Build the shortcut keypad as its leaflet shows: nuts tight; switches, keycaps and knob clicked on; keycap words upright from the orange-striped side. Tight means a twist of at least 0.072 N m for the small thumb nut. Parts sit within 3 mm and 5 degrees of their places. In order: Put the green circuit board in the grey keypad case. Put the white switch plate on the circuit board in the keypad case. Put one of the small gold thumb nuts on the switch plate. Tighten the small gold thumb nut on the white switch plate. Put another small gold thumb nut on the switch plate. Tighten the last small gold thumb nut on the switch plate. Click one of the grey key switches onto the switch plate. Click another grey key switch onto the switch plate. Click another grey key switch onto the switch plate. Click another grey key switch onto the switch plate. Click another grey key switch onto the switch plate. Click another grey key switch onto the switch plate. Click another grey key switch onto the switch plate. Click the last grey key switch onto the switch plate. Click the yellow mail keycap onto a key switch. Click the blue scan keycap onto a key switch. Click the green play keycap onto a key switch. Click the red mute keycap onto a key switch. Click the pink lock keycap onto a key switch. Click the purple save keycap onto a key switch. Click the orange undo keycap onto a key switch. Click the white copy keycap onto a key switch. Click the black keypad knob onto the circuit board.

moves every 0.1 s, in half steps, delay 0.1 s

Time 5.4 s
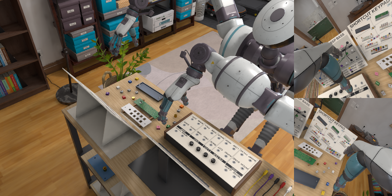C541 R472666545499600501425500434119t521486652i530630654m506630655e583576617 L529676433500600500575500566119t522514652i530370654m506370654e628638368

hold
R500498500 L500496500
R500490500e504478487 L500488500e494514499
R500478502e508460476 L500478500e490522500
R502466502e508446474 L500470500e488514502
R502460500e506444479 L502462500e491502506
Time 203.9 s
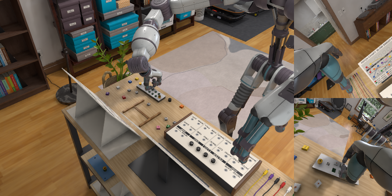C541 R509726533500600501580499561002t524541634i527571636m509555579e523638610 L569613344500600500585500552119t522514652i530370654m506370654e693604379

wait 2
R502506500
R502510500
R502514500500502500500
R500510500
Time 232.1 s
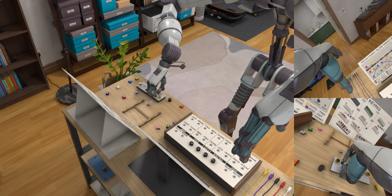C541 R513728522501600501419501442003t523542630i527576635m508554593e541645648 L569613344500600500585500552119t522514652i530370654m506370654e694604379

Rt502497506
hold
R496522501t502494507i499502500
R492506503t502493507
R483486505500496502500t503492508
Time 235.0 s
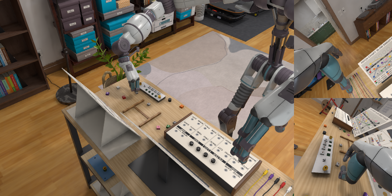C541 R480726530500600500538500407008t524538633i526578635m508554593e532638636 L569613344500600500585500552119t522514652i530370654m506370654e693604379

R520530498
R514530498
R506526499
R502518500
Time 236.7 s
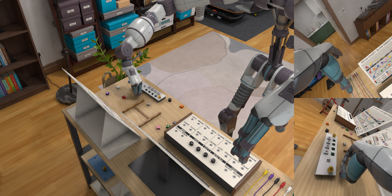C541 R484733530500600500538500407002t524542633i527572635m508554592e533642636 L569613344500600500585500552119t522514652i530370654m506370654e693604379

Rt501506498i501495498m500500496
R500496500m500500496
R500490500m500500496
R502480500m500500496
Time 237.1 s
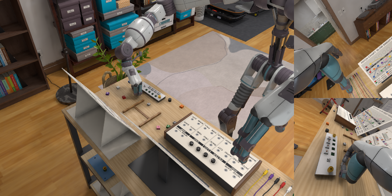C541 R484733530500600500538500407001t524542633i527572635m508554587e533642636 L569613344500600500585500552119t522514652i530370654m506370654e693604379

R506476501
R506478501m500500496
R507484503
Rm500500497
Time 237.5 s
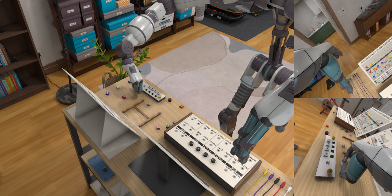C541 R485728530500600500538500407001t524542633i528572635m508554583e533640638 L569613344500600500585500552119t522514652i530370654m506370654e693604379

Rm500501498
hold
Rm500502498
R500498500e498492500
R504492501500504500500
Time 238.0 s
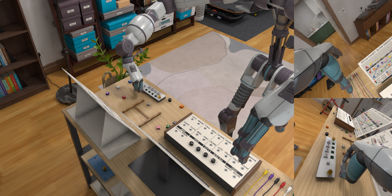C541 R485727531500600500538500407002t524542633i528572635m508555579e533639638 L569613344500600500585500552119t522514652i530370654m506370654e693604379

R506486501500508500500
R509486503500518500500
R509486503500526500500
R509486505500534500500
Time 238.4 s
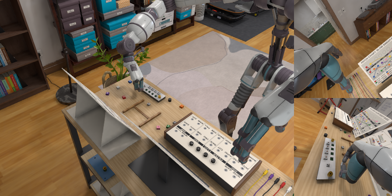C541 R486725531500600500532500405002t524542633i528572635m508556578e533637641 L569613344500600500585500552119t522514652i530370654m506370654e693604379

R511486502500538500500
R511486502498540500500
R511488502498540500500
R509492505500540500500e511474528
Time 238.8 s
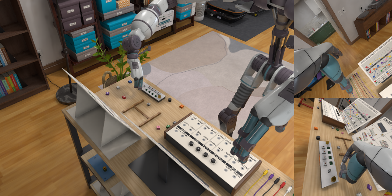C541 R488722531500600501503501400002t524542633i528572635m508556578e537633650 L569613344500600500585500552119t522514652i530370654m506370654e693604379

R509492503500538500500
R511492504498538502500
R515496503498538500500
R513496504500540500500
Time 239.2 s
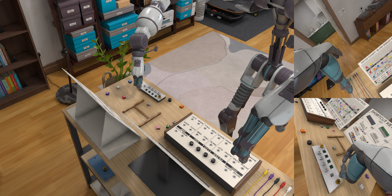C541 R490721532500600501479501402002t524542633i528572635m508556578e538629653 L569613344500600500585500552119t522514652i530370654m506370654e694604379

R511496504500540500500
R515502503500540500500
R515504503500538500500
R515504503500538502500
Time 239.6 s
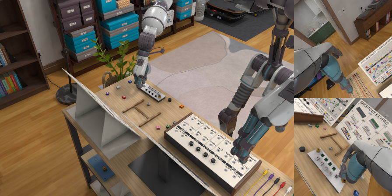C541 R493720533501600500449501414002t524542633i528572635m508556578e541630657 L569613344500600500585500552119t522514652i530370654m506370654e694604379

R513504504500540502500e505512505
R515508503500538500500
R513510504500532500500
R513514502500524502500
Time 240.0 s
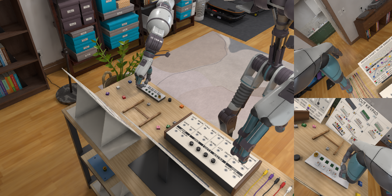C541 R496722534501600500428501430002t524542633i528572635m508556578e542633658 L569613344500600500585500552119t522514652i530370654m506370654e693604379

R511518502500516502500
R511522502500508500500
R504518501
hold
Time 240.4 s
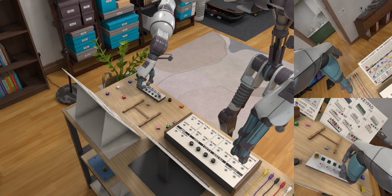C541 R498725534500600500422500438002t524542633i528572635m508556578e543635658 L569613344500600500585500552119t522514652i530370654m506370654e693604379

R500506500
hold
hold
hold
R498502498505500495500
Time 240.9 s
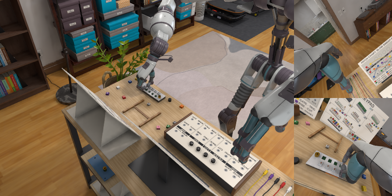C541 R498726534500600500422500438002t524542633i528572635m508556578e543636657 L569613344500600500585500552119t522514652i530370654m506370654e693604379

R498506498510500488500
R497508496512500486500
R498510498512498486500
R498508498
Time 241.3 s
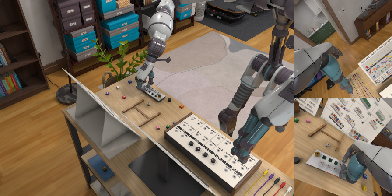C541 R498728534509599507423511438002t524542633i528572635m508556578e540636653 L569613344500600500585500552119t522514652i530370654m506370654e693604379

R498508500504500497500
hold
R500504500
hold
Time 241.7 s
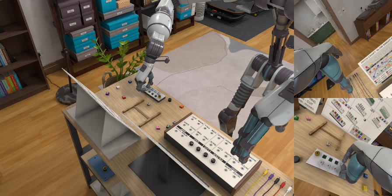C541 R498729534510599509423513438002t524542633i528572635m508556578e540637652 L569613344500600500585500552119t522514652i530370654m506370654e693604379

hold
Rt501504498i500496498
Rt500501499i500499499
Rt500499500i500501500
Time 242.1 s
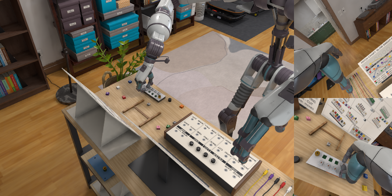C541 R498729534510599509423513438002t524542633i527572635m508556578e540637652 L569613344500600500585500552119t522514652i530370654m506370654e693604379

hold
Rt500499500i500502500
Rt500498500
R500498500i500502500
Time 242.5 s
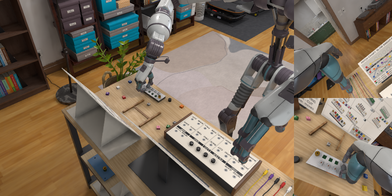C541 R498729534510599509423513438004t524541633i527574635m508556578e540637652 L569613344500600500585500552119t522514652i530370654m506370654e693604379

R501488504496500503500t500497500i500501500
R499478508493500507500t500497501
R499474514488502514500t500500501i499501500m500499505
R501480516487502517500t500502500m500498509
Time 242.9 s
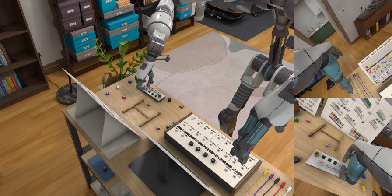C541 R497725535505600505422507438007t524538633i527575635m508556579e542635656 L569613344500600500585500552119t522514652i530370654m506370654e693604379

Rm500499510
R501496504m500499509
R498500498498500500500m500500506
Rm500500503
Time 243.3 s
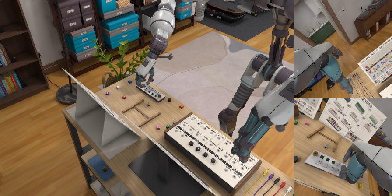C541 R497724537500600501422501438004t524540633i526576635m508554591e544634659 L569613344500600500585500552119t522514652i530370654m506370654e693604379

Rm500501502
hold
Rm500500501
hold
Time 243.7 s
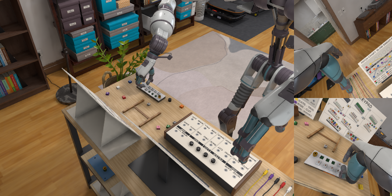C541 R497724537500600500422500438004t524541633i526576635m508555593e544634659 L569613344500600500585500552119t522514652i530370654m506370654e693604379

R497502496
R494502487e491500485
R492502477
R489502473
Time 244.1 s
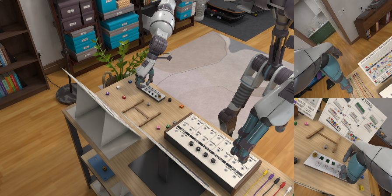C541 R496724535500600500422500438004t524541633i526576635m508554593e543635658 L569613344500600500585500552119t522514652i530370654m506370654e693604379

R495514481
R496520491
R498524498500502500500
R500524500
